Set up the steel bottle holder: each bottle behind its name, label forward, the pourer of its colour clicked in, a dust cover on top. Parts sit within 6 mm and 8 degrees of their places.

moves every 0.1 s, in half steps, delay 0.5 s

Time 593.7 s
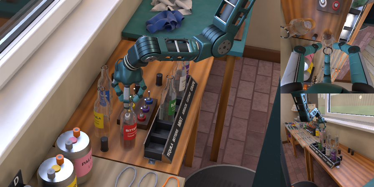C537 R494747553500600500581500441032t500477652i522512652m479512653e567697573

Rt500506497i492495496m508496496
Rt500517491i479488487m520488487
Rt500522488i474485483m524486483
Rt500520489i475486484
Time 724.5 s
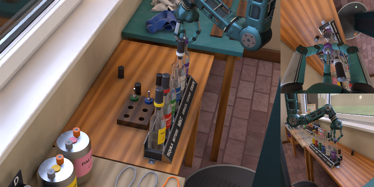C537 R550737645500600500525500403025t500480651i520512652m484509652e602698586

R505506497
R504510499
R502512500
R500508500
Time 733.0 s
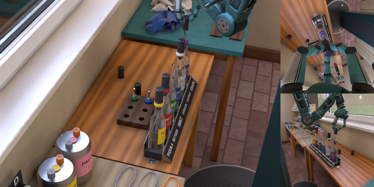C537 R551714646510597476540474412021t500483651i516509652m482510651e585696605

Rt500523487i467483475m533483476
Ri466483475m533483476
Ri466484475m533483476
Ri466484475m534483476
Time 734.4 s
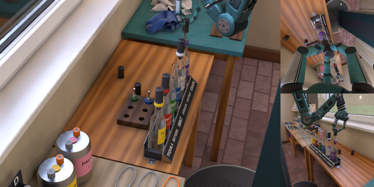C537 R551721646512596473540471413021t500483651i516509652m482510651e586696604

Ri466484475m534483476
R500502500i466484475m534483476
Ri466484475m534483476
Rt500518491i473488483m527487484
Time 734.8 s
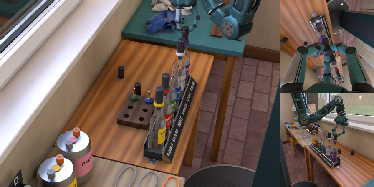C537 R551728646512596473540471413021t500483651i516509652m482510651e589697601

R500500500t500506498i490496496m510495496
Rt500499500i500500501m500500501
R500500500i501500500m499500500
Rt500499499i501501499m499501499
Rt500498499i501501499m499501499
Rt500494500i506503500m496503500
Rt500491501i508505500m493504500
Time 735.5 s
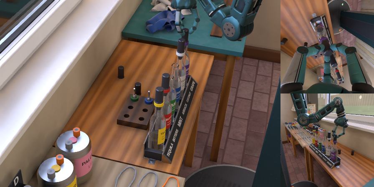C537 R551728646512596473540471413026t500480652i518510653m480511652e589697601

Ri507504500m495503500
Ri503502500m498501500
Rm500500501
R500496500t500496501i503502501m497502501
R500476500t500494500i505503500m496503500
R498452500t500495500m496502500
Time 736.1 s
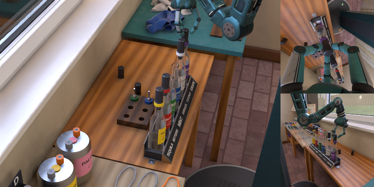C537 R551728646512596473540471413038t500473652i524514652m475514652e589697601

R493444496500498500500
R484450492500494500500
R467468483501488504500
R448488470502480507500
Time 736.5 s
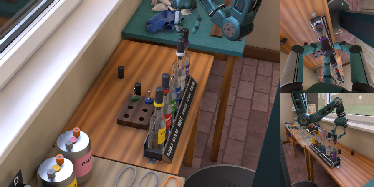C537 R551726646512596473540471413048t500468653i528516653m472516653e589697601

R430512459504474509500
R421532453503472511500
R424550452506476510500
R429564455508482510500
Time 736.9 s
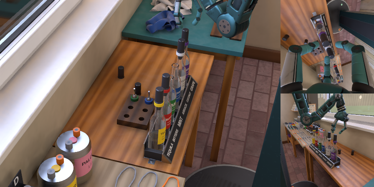C537 R548717645512596474543472414053t500465652i531518652m470517652e584696605

R438576459508486508500
R445584463508490508500
R449588466508490508500
R451588467510488509500
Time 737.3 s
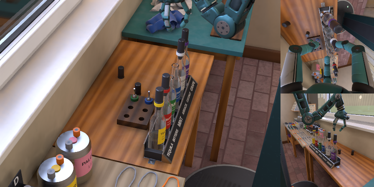C537 R531722635510598480562479424053t500465652i531518652m470517652e583696601

R451590467510484509500
R453592465510484509500
R453590467510486509500
R456586470510486509500
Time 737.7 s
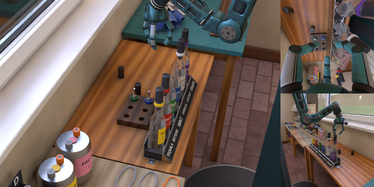C537 R519737628507599486569485429053t500465652i531518652m470517652e585697596

R465572475509488506500
R476552481505492505500
R486528490
R497510497501498502500
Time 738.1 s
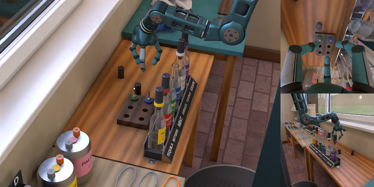C537 R509757620504600494577494437053t500465652i531518652m470517652e583697594

hold
hold
hold
hold
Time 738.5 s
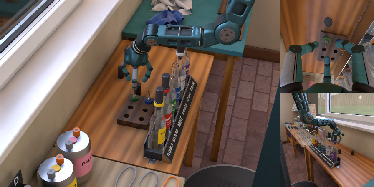C537 R501771615500600499582500443053t500465652i531518652m470517652e578696594

hold
R500516500t500504500i496498500m504498500
R500536502
R500554502t500504500m504498500
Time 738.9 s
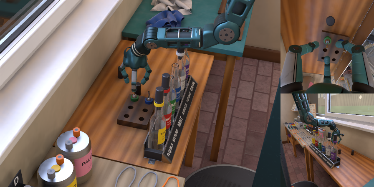C537 R501771615499600500582501443053t500465652i531518652m470517652e579696594

R498562501t500504500i496498500m504498500
R500554498t500504500m504498500
R500538498500500500500t500504500i497498500m504498500
R500520500t500504500i496498500m504498500
R500506500t500504500m504498500
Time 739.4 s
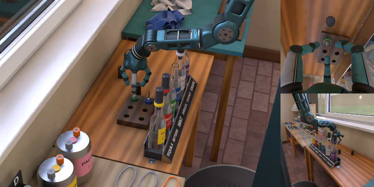C537 R501778616500600500582500443045t500469652i527516652m474515652e576695594

Rt500504500i496498500m504498500
Rt500504500i496498500m504498500
Rt500504500m504497500
Rt500501500i499500500m502499499
